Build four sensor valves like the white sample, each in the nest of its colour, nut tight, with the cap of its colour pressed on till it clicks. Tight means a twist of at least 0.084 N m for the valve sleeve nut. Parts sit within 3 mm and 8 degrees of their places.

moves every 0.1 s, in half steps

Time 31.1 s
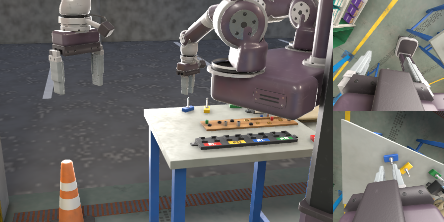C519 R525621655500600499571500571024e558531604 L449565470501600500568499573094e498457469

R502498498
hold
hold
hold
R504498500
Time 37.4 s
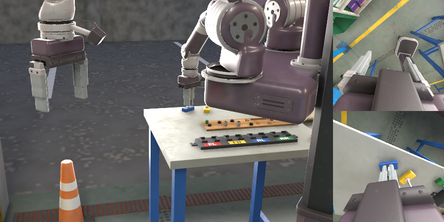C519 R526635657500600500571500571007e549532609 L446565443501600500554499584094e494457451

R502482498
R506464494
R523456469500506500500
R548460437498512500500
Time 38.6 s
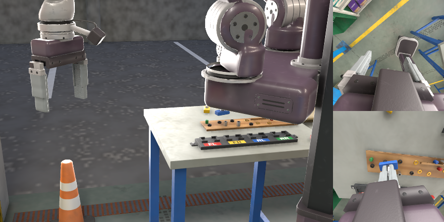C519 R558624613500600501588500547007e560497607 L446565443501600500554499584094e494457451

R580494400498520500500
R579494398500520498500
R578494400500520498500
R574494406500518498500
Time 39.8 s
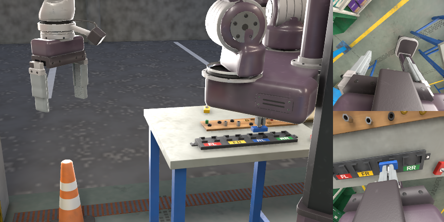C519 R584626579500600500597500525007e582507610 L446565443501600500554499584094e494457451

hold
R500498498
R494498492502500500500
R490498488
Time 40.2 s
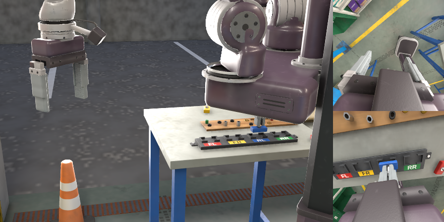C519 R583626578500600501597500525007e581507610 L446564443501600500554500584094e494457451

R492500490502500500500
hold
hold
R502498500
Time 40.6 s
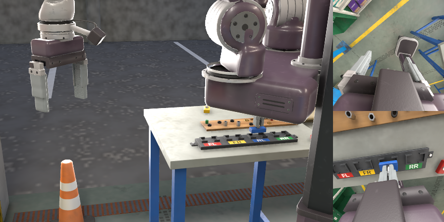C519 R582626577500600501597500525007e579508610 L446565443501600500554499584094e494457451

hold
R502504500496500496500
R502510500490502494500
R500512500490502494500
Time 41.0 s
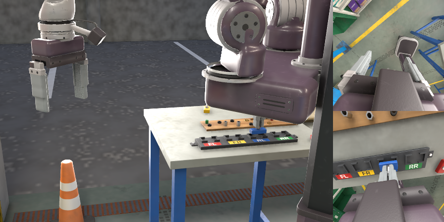C519 R582628577503600497597498524007e577508610 L446565443501600500554499584094e494457451

R500512502494500496500
R498508500
R498502498498500502500
R498500502498500504500
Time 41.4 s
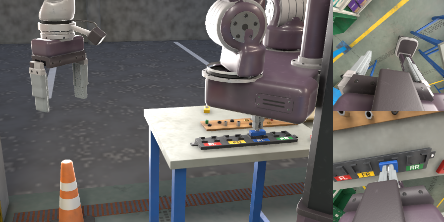C519 R582630578504600494597498525007e575509610 L446565443501600500554500584094e494457451

R500500504500500506500
R502504502508500506500
R502506498514500504500
R502506498510500502500
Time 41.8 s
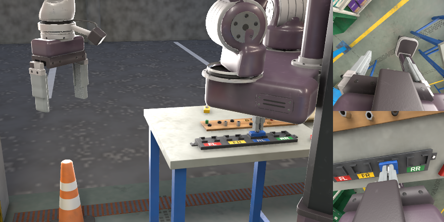C519 R582631578500600500597500525007e578512611 L446565442501600500554499584094e494457451

R502506498
hold
hold
R502500498
hold
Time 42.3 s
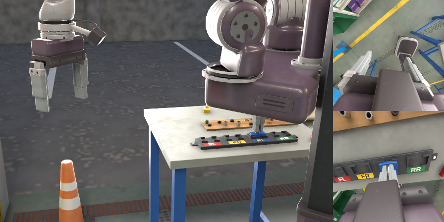C519 R582631578500600500597500525007e579513611 L446565443501600500554499584094e494457451

R502500498500500500517
hold
hold
hold
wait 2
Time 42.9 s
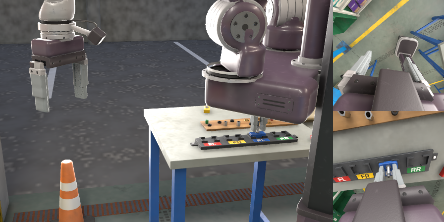C519 R582631577500600500597500525024e579513611 L446565443501600500554499584094e494457451

R500482500
R498462506500496500500
R491452536500480500500
R480452571500460500500
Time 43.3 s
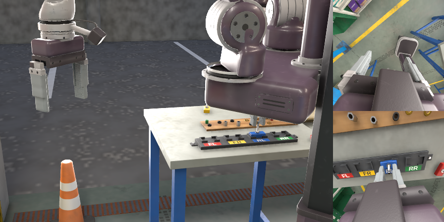C519 R581625581500600501595500531024e578505609 L446565443501600500554500584094e494457451

R469468601500444500500
R463486617500440500500
R459496623498450500500
R455498623500464500500
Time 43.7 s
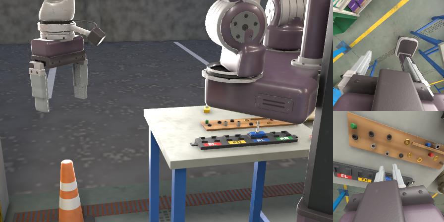C519 R574621604500600500576500565024e572494608 L446565443501600500554499584094e494457451

R451496619500476500500
R445496615500480502500
R439496612502472500500
R431496608502458500500
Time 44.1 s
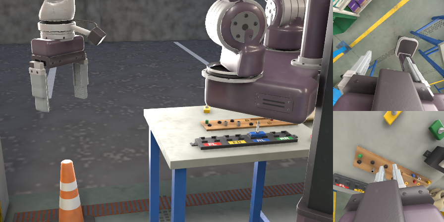C519 R562621629500600500562500579024e566497609 L446564443501600500554499584094e494457451

R427496604502446502500
R428496596502438502500
R440498580502444502500
R454502563502454502500
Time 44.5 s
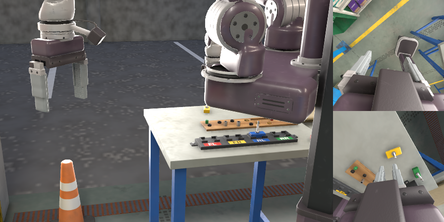C519 R548621650500600500525500597024e560507611 L446565443501600500554500584094e494457451

R473512537502472502500
R488518516502488500500
R498512504
hold
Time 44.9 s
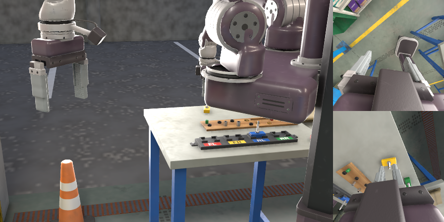C519 R544624656500600500512500599024e558513612 L446565443501600500554500584094e494457451

hold
hold
hold
R508508498
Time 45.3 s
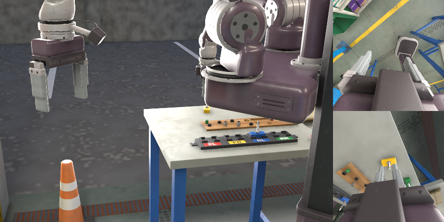C519 R544624656500600500512500599024e558513612 L446565443501600500554500584094e494457451

R516520498500498500500
R514538498
R506550498500500502500
R502544498
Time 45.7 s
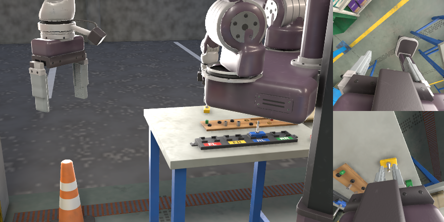C519 R546631655500600500512500599024e559520613 L446564443501600500554499584094e494457451

R502528498
R502512498
hold
hold
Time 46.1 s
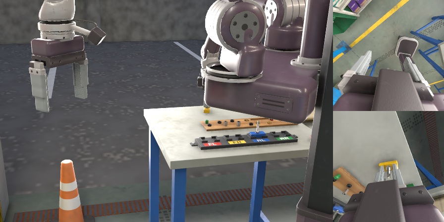C519 R546636655499600500512500599024e559524614 L446565443501600500554500584094e494457451

hold
R500498498500500500476
hold
hold
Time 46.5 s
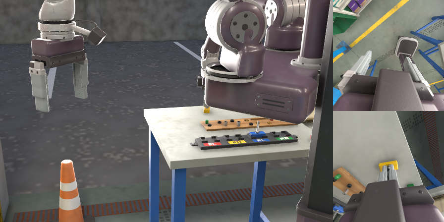C519 R546636655500600500512500599007e559524613 L446565443501600500554500584094e494457451

hold
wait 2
R502480500
R504464492500504500500
R509456460500524500500
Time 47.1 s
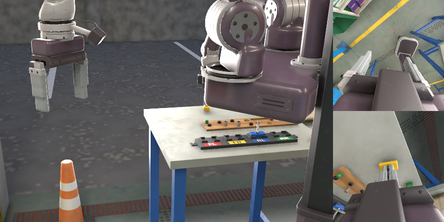C519 R546632655499600500513500599007e559520613 L446564443501600500554500584094e494457451

R514460422498548500500
R519468393498564500500
R523482379498570498500
R523488373498562498500
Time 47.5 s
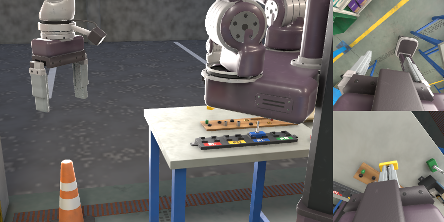C519 R549626635500600501552499585007e558504609 L446565443501600500554500584094e494457451

R523490371498546500500
R523490371498530500500
R525492373498520500500e482478482 Le500502500
R525492373498522500500
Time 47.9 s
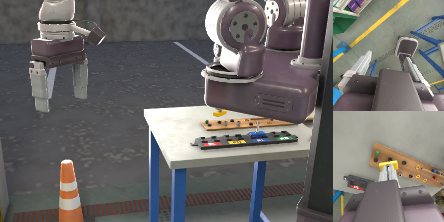C519 R554624609500600501572499569007e555496604 L446565443501600500554499584094e494458451

R525490373498530500500
R523490377498546500500
R521492383498560500500
R518500404498558500500
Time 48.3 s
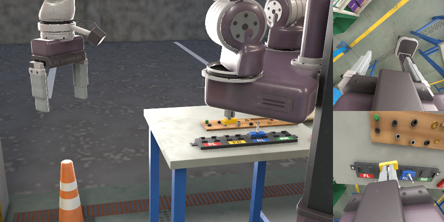C519 R558622583501600500591499542007e547497598 L446565443501600500554500584094e494458451

R514510430498544502500
R509518460498524502500
R506520484
R504512498500502500500
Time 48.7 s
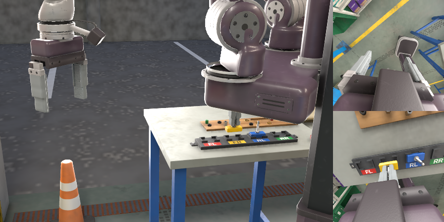C519 R560625573500600500597500523007e543504596 L446565442501600500554499584094e494458451

R502504500
hold
hold
R506508500496500498500
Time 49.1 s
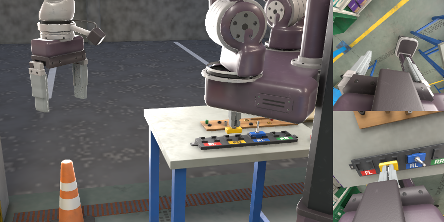C519 R560625573500600500598500522007e542505596 L446565443501600500554499584094e494458451

R508518502492500496500
R506520504494500494500
R502516502496500496500
R498508500
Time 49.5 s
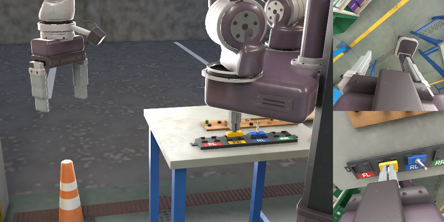C519 R560630574504600495598497522007e543508598 L446565443501600500554499584094e494458451

R498502498498500502500
R500500500498498504500
R502500504500500506500
R502504502506500506500
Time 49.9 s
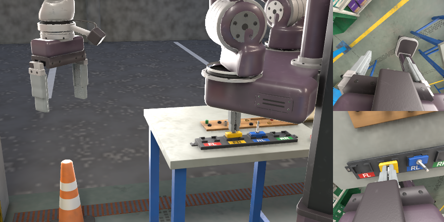C519 R560630574501600495597500522007e544508599 L446565443501600500554499584094e494458451

R504506498512500504500
R504506498510500502500
R502506498
R502504498
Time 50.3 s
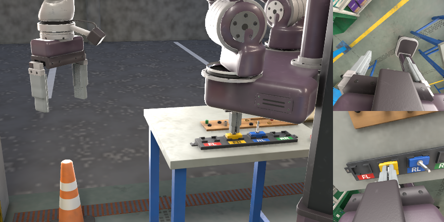C519 R560632573500600500597500522007e543512598 L446565442501600500554499584094e494458451

hold
hold
R502500500500500500517
R502500500
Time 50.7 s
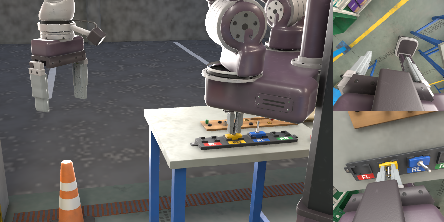C519 R560632573500600501597500522024e543512598 L446565443501600500554499584094e494458451

hold
hold
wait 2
R502480498
R502460502
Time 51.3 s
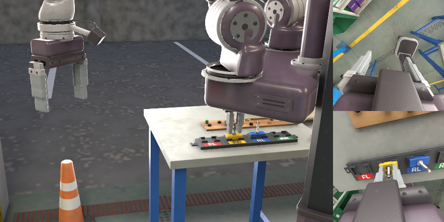C519 R560630573500600501597500522024e543511598 L446565443501600500554499584094e494458451

R503434522
R503420550
R504442584
R503478616498498500500
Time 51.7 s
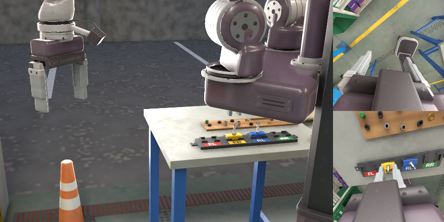C519 R560617583499600501597500522024e552492599 L446565442501600500554499584094e494458451

R503498630
R505502630
R507502606
R508502582
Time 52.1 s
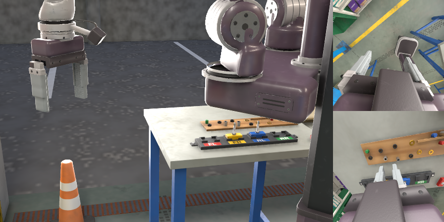C519 R562618609499600499597501523024e563490604 L446565443501600500554499584094e494458451

R508500568502500500500
R508500572
R514502596
R525504615500498500500
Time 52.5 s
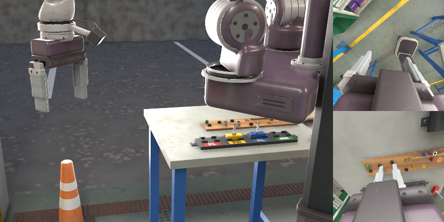C519 R564619626500600500597500523024e567494608 L446565442501600500554499584094e494458451

R533504625
R537504627502498500500
R539504621
R539502613502498500500
